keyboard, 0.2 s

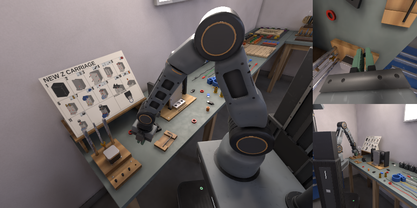R -111 540 444, -27 96 12, 89 29 -35, 9. Base. Camera 637, -5 61 79, 100 8 0

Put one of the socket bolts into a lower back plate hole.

> d20 r3 w45 i5 q4 j4 x9
